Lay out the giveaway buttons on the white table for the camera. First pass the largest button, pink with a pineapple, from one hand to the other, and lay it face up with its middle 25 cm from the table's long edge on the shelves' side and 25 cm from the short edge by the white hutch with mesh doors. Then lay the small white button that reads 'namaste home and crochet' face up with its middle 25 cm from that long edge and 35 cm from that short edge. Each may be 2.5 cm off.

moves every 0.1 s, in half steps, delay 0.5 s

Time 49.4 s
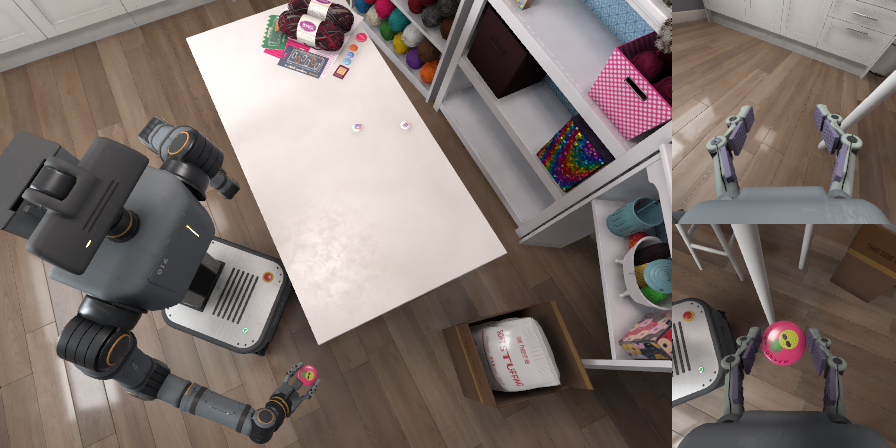C571 R479819238544574550575500434061e378765238 L365832433434535566564481574080e373736402

R499436498e499442498 L498436501e497438503
R500440500e499442498 L499442498e499442498
R500440500e500442500 L499440498e499442498
R500438500e500442500 L499440498e500440500
R500442500e500442500 L500442500e500442500
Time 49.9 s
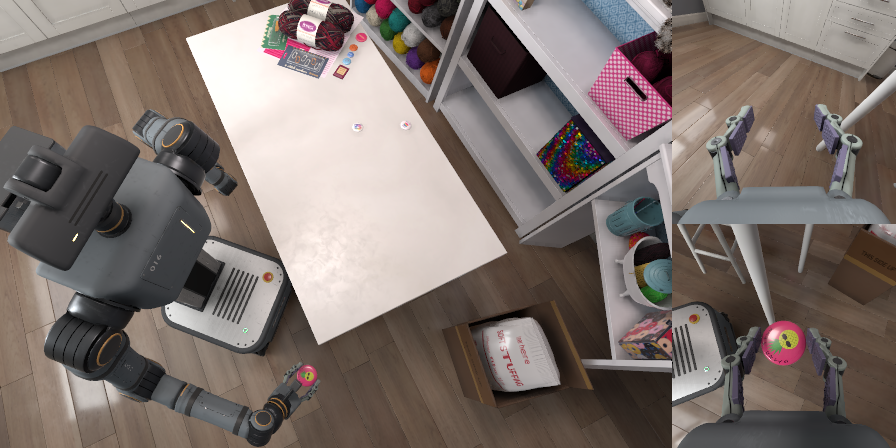C571 R479809238545574550575500434061e378755238 L365821433434535566564481574080e373725403

R500440500e500442500 L498440501e500442500
R500442500e500442500 L500442500e499444498
R500440500e500442500 L500440500e500442500
R500442500e500442500 L500442500e499444498
R500442500e500442500 L500440500e500442500
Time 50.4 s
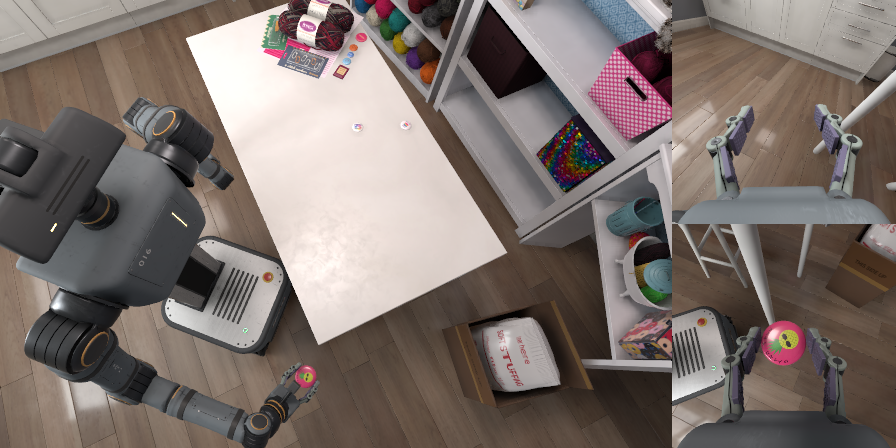C571 R479797238544574550575500434061e378744238 L365810433434535566564481574080e373714403

R500440500e500442500 L500440500e500442500
R500440500e498442501 L500440500e500442500
R498440501e498442501 L498442501e500442500
R498442501e498442501 L498442501e499444498
R498442501e500442500 L498442501e499444498
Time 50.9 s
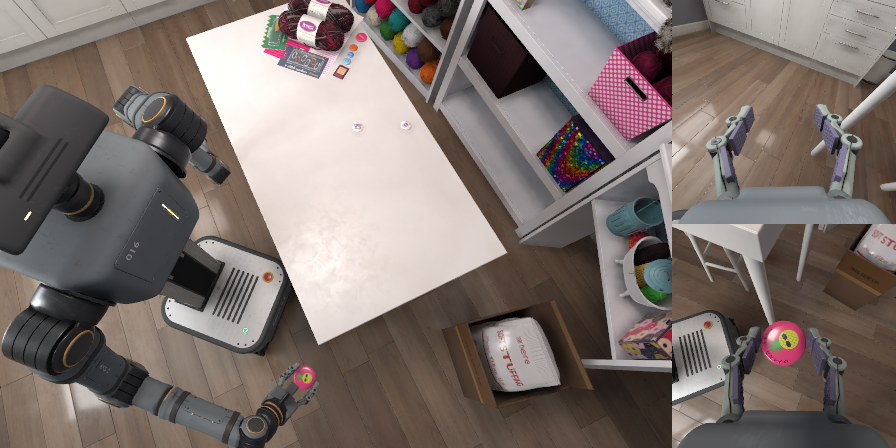C571 R479786238544574550575500434061e378732238 L365798433434535566564481574080e373703403

R500442500e500442500 L500444500e499444498
R500442500e500442500 L500444500e499444498
R500442500e500442500 L500442500e499444498
R500444500e500442500 L500444500e501444497
R500452500e503442501 L500450500e502450493
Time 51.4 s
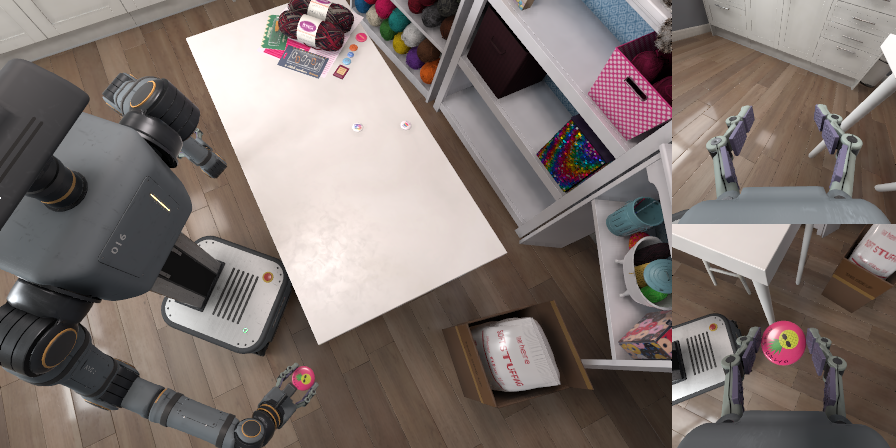C571 R479775238544574550575500434061e378721238 L365787433434535566564481574080e373691403

R499462498e503452503 L500462500e504460492
R499476498e503468501 L500476500
hold
hold
L500496500
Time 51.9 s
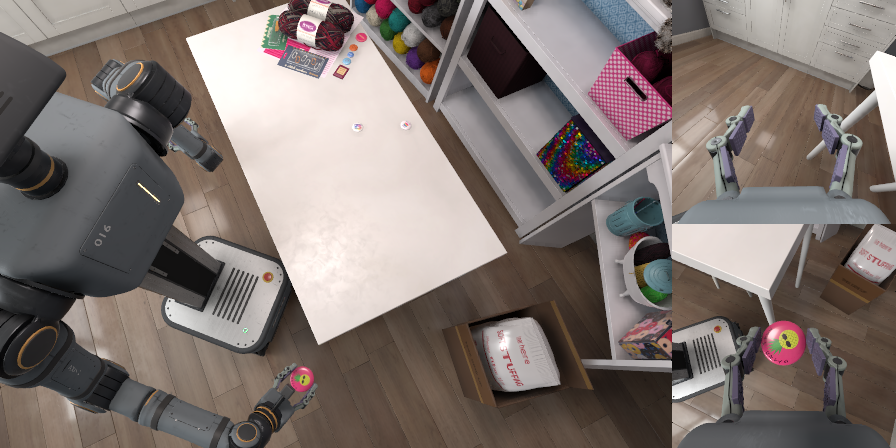C571 R479764238544574550575500434061e378710238 L365776433434535566564481574080e373681402

hold
hold
hold
R511498526500488500500 L522492486496498495500
R525500553500474500500 L549486470490498491500
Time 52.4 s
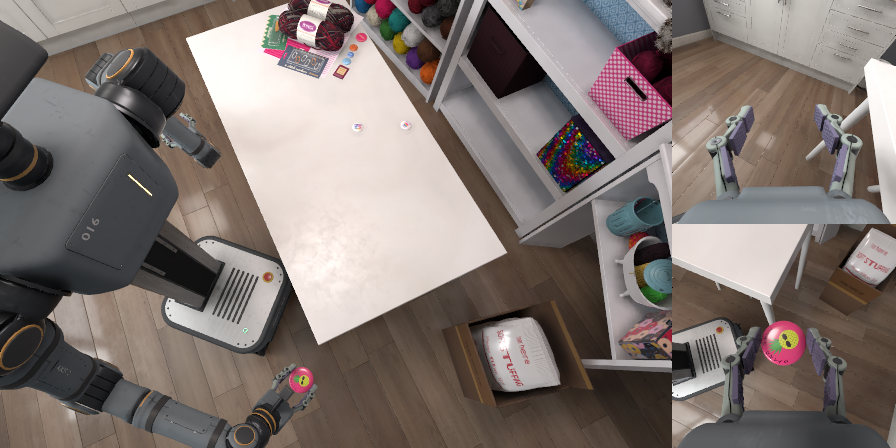C571 R479760238544574550575500434061e379706238 L365773433434535566564481574080e373678402

R539502579500460500500 L582478449484494486500
R548504593500454500500 L604472435481492483500
R551502601500450500500 L620468427478492480500
R552502602500448500500 L625468421475492479500
R550500603500446500500 L626468420475492479500
R550500603500446500500 L626468420475490479500
R552500602498448501500 L628470420475490479500
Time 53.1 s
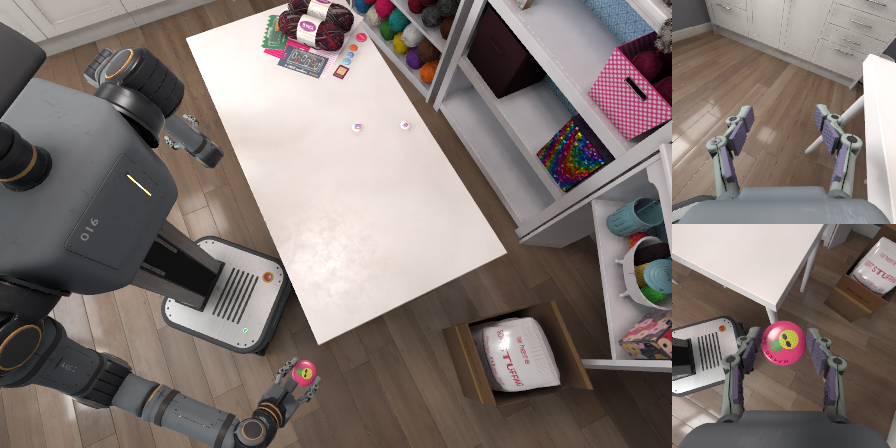C571 R482761245538574556583500444061e388707244 L373770429435541563562482576080e375675405

R551502601498448501500 L630470419475490477500
R547504594498448501500 L630470419475490477500
R541508583500452500500 L630470419475490477500
R529520564499464498500 L630474419473492478500
R517534543 L630478419473492478500
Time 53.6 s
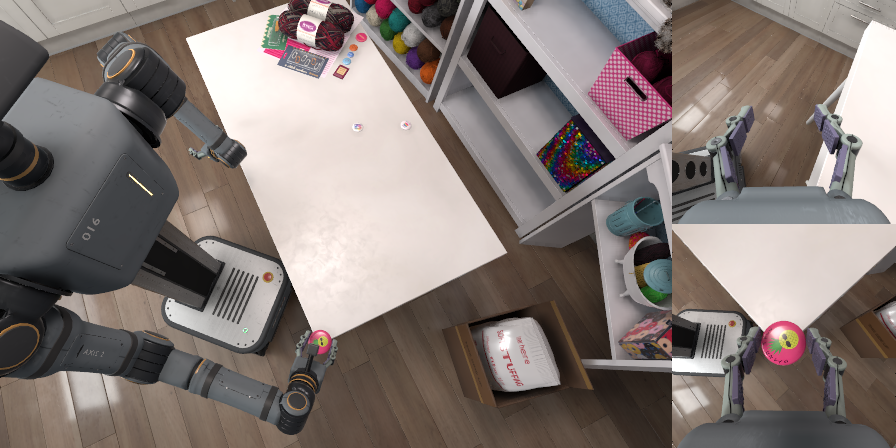C571 R492762265516574565597500476061e410704254 L397765414439560552555485582080e384673415

R506540521 L632486418472496476500
R501534508499498498516 L632492418473500473500
R498520501 L634498418473502472500
L634500418472504470500
L633502416472504470500
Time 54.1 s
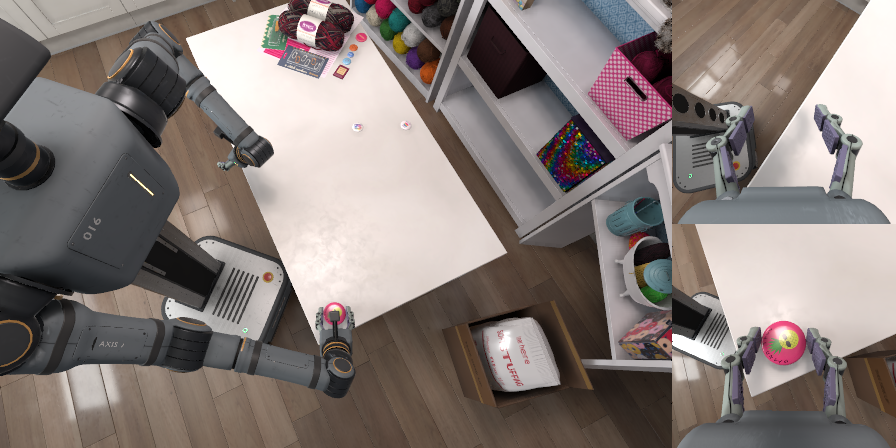C571 R501764282494574567600501507061e431692258 L423760399446576537549492587080e401675422

L633504416472506470500
L633506414472506470500
L632506412471508468500
L634508411473508465500
R497498499502502499500 L633506409473508465500
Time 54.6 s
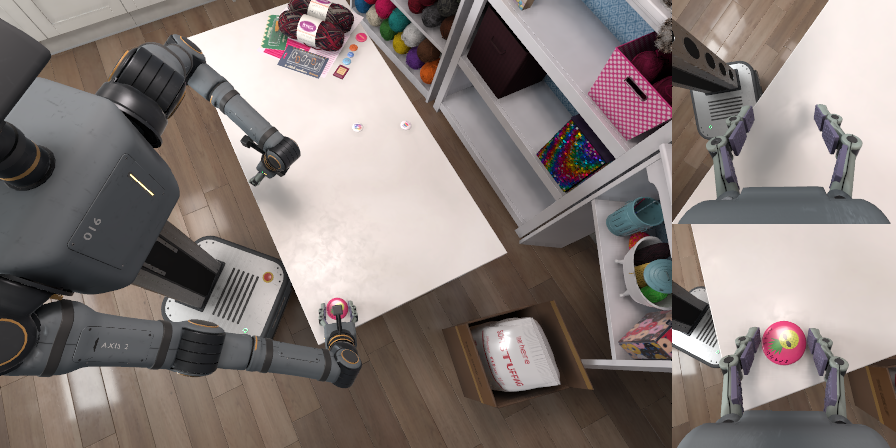C571 R502770284494574566600500510074e435688256 L449759383461589522548500588080e410685416

R497492499506506500500 L631502410476506470500
R495488498511510500500 L629494411481504477500
R495486498519518500500 L628482411493500488500
R495490498525524497500 L626472412504496501500
R495494498530528495500 L622462409512492509503
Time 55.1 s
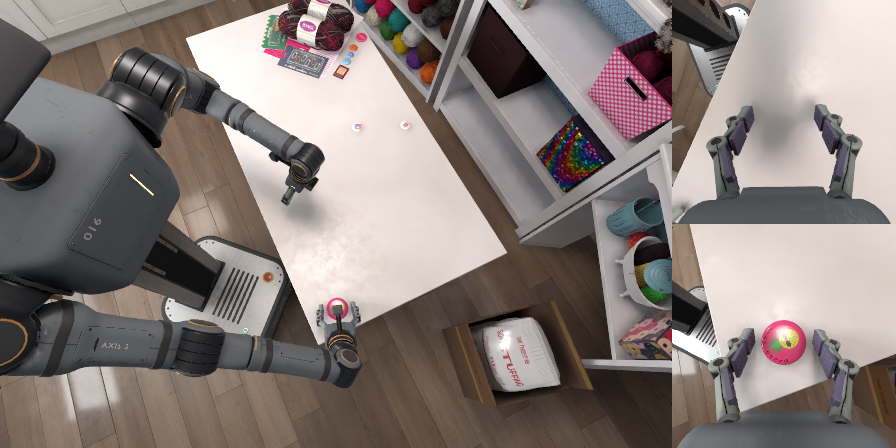C571 R502770284494575566600500509077e435688256 L475760367480598506552506585080e416697402

R497496497533532497500 L618456409516490514500
R495496498535532496500 L618452409516490515500
R496496495533532497500 L614452410519490517500
R495496498530528495500 L609452414518490515500
R495498498526524497500 L601456421516492514500
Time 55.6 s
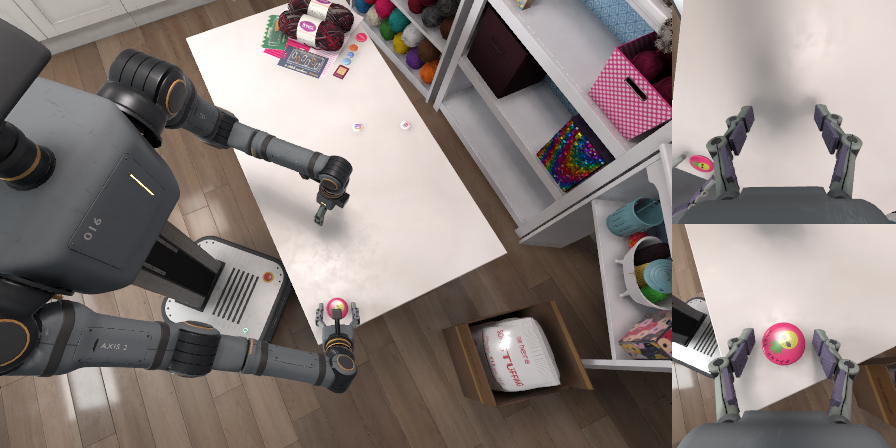C571 R502769284501568573600499500077e429693255 L500759351489599499553507584080e433706378

R495498498518518498500 L584460433512492510500
R496498499 L566468448511494507500
L540478469
hold
L504494494500500500500
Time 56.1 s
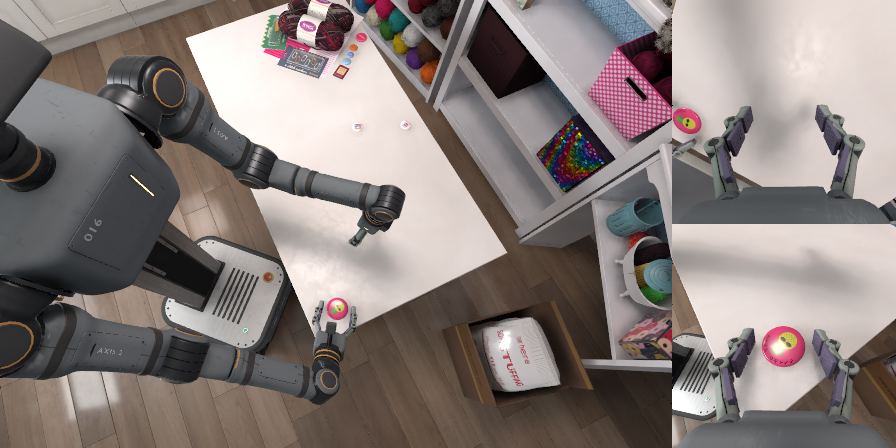C571 R502768283519551584598499479077e423697252 L523751334477597508546503589083e460696352

hold
hold
hold
hold
hold
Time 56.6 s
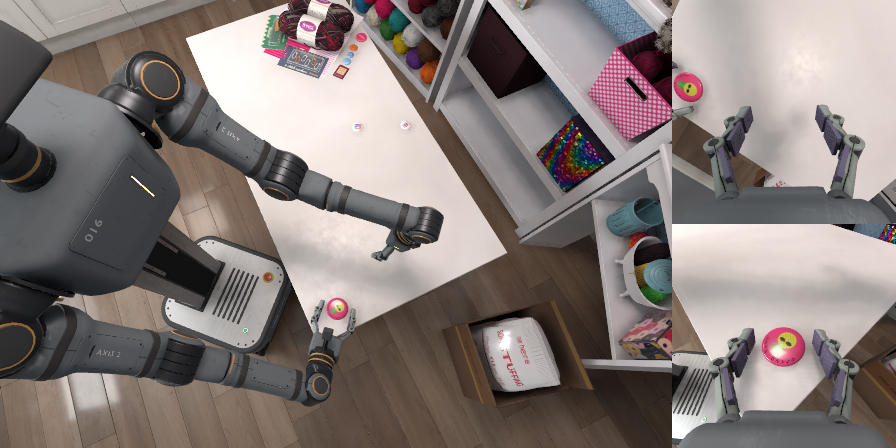C571 R502769283524545586596500473077e421698252 L533747326472595513544500590083e472685345

hold
R496496501 L496496501
R496494501 L494494502
hold
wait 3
R496502501500500500497
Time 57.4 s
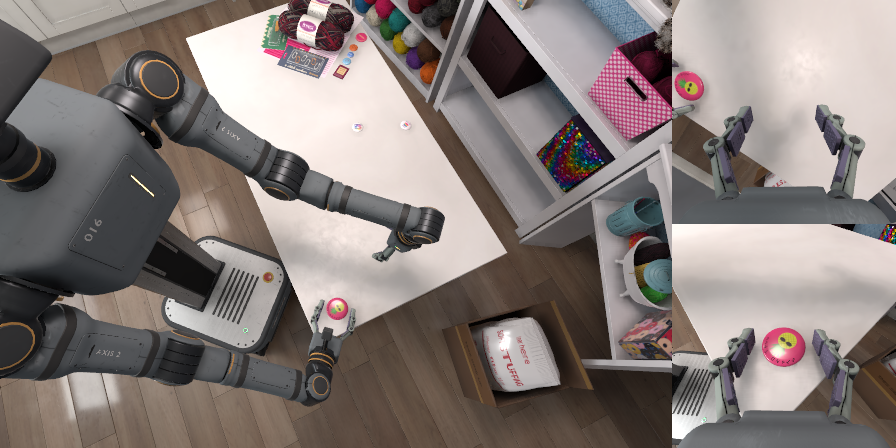C571 R501768283524545586596500473077e421698252 L533746326472595513544501590083e472685345

R496508501
R496512501500500500496
R498512501
hold
R498502501
hold
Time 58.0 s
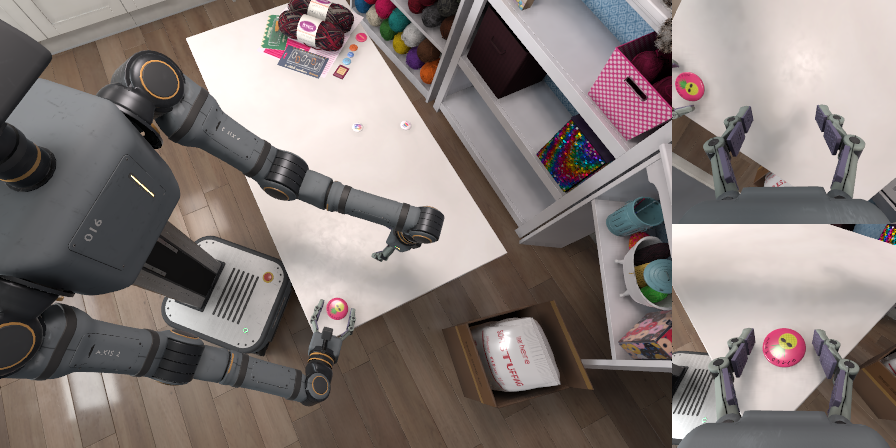C571 R501769283524545586596500473075e421698252 L533746326472595513544501590083e472685345

R498498501500498500490
R496498501500498500490
R498498501500500500489
R496500501
hold
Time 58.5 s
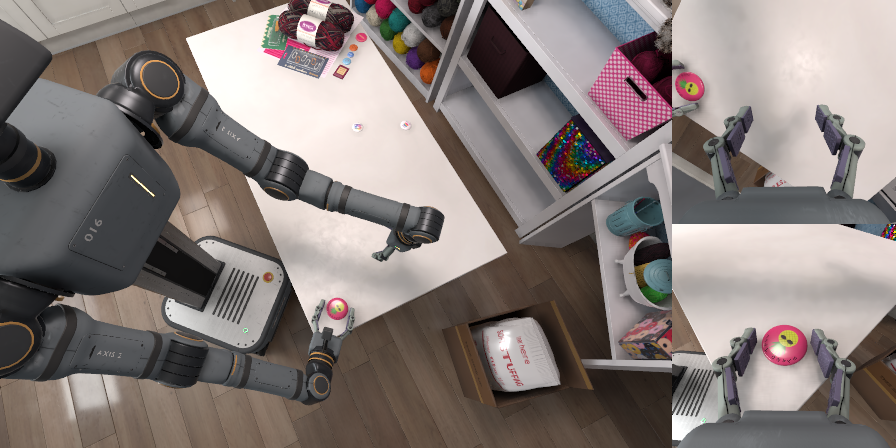C571 R501771283524545586596500473073e424696251 L533746326472595513544501590083e472685345

R496500501498500501494
hold
hold
hold
R496500501500500500500
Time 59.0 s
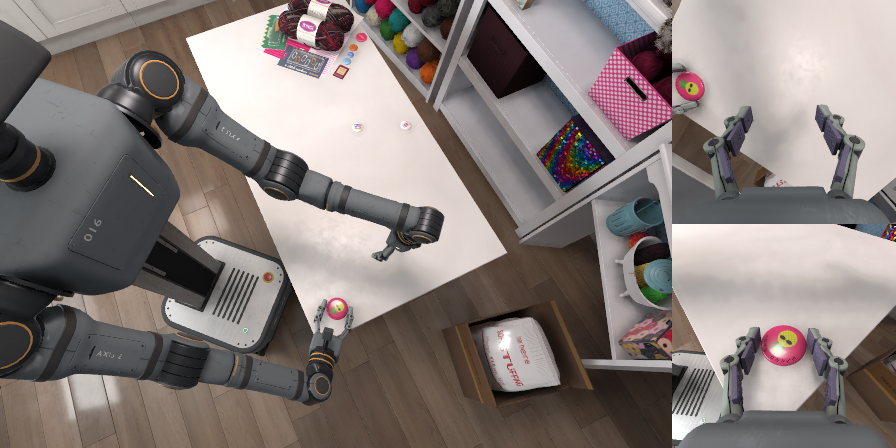C571 R502770283524545586596500473062e425696251 L533746326472595513544501590083e472685345

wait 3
R499482504
R503464509501500502500
R514450521503506509500
R527444533507510519500 L495498498
R538448546510516528500 L487498481
R549452554514518533500 L477498459502500499497
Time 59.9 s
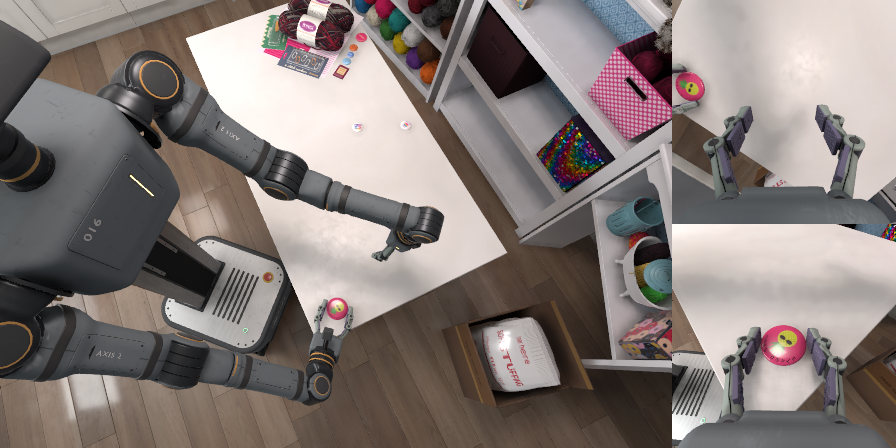C571 R502770283524545586596500473061e424696251 L533746326472595513544501590083e472685345

R553458558513520536500 L464498430502500499497
R552462556512520534500 L454498408
R543468548510516528500 L448502404
R533474537507512521500 L448506408
R520482525505508513500 L451514424
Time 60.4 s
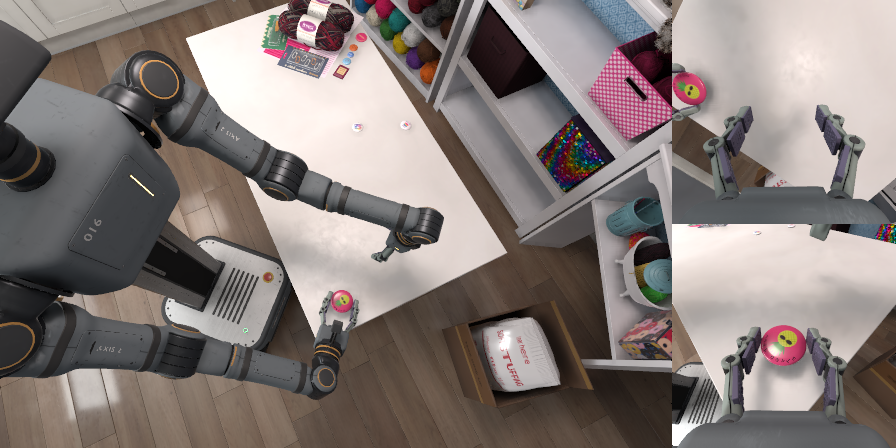C571 R507761290524545586594513467061e423697256 L532746324472595513544501590083e471686344

L458520437
L463522452
L472520463498500501497
L480512480
hold
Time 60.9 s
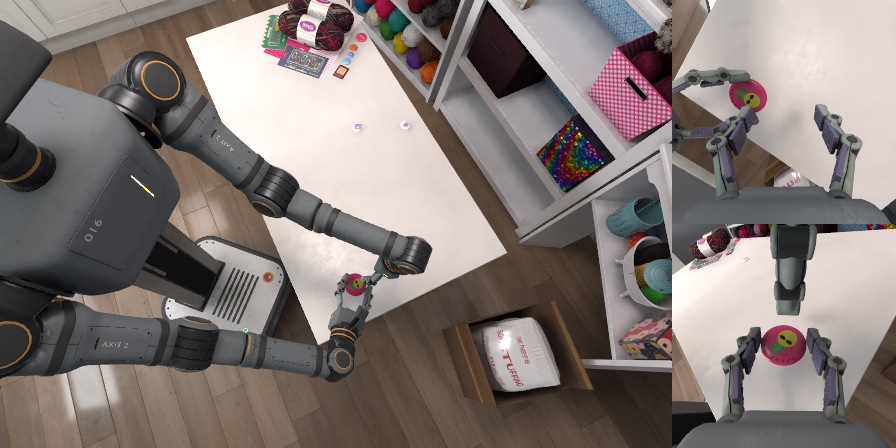C571 R516756298524543587586533460061e431692259 L524747307473595514544500590080e465687334

hold
hold
hold
L498498501
hold
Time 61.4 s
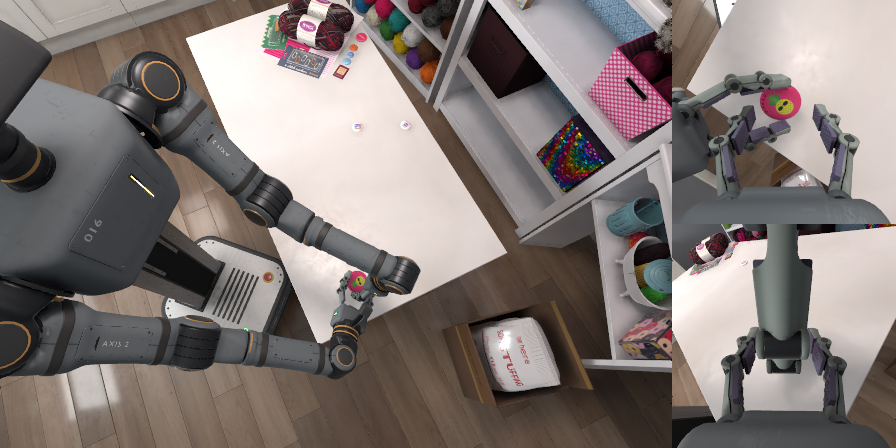C571 R516756299524543587585534459061e431691259 L519751300472595513544500590077e463687330

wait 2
L492508503499500498497
L488518502499500498496
L484528502
L485528501500498500500
L488520502
hold
L496502501500500500500
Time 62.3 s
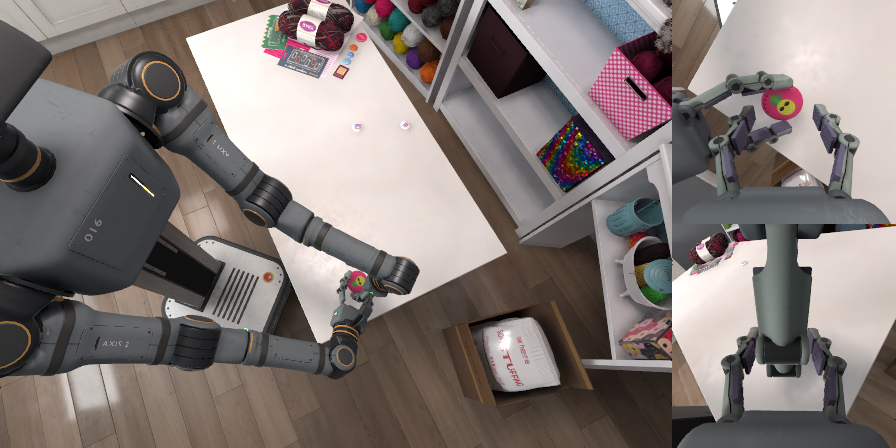C571 R516756299524543587585534459061e431691259 L518752300472595513544500590073e462687330

L496498501500500500484
hold
hold
hold
hold
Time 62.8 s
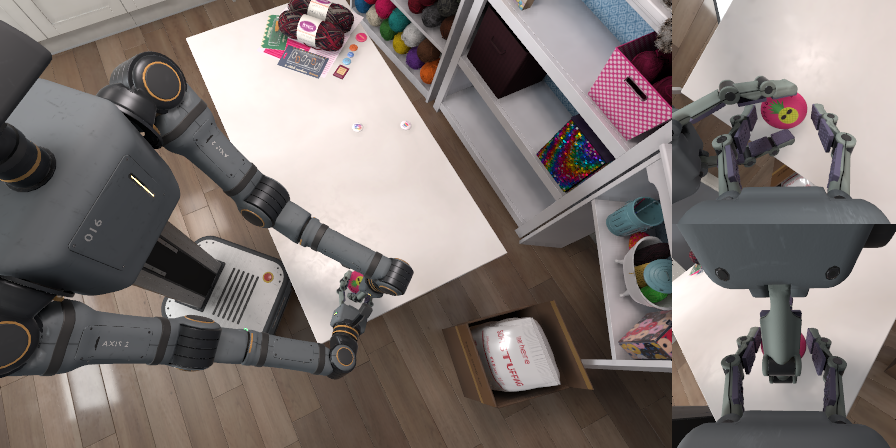C571 R516756299524543587585534459061e431691259 L517756300472595513543500590073e461688331

hold
hold
L498498501500500500493
L498498501500500500504
hold
hold
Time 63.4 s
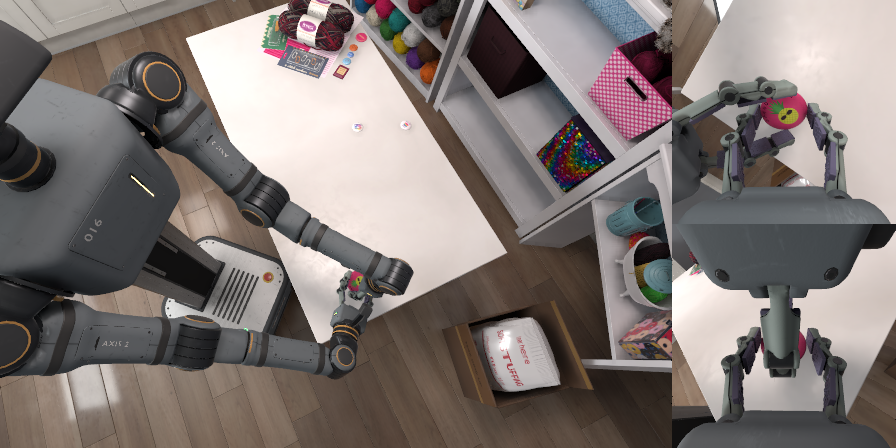C571 R516756299524543587585534459061e431691259 L516756300472595513543500590062e461688331

hold
hold
R496496501500500500516
hold
hold
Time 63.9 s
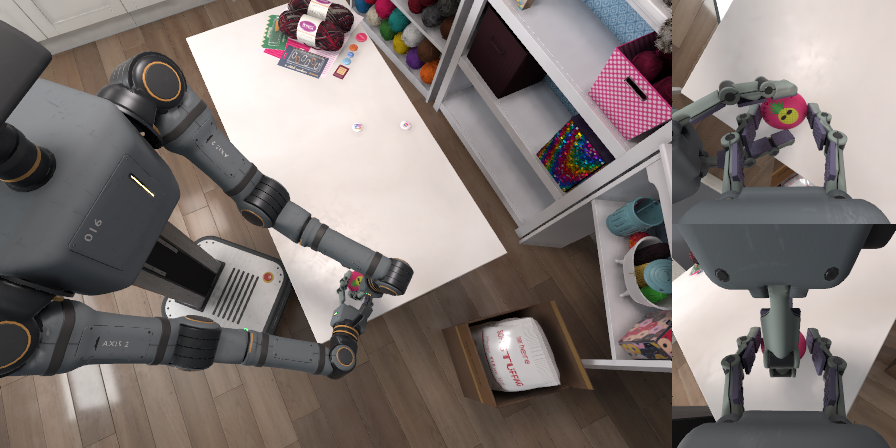C571 R516756299524543587585534459061e431691259 L516756300472595513543500590061e461688331

hold
hold
hold
hold
hold
R487496481 L510498528500492494500
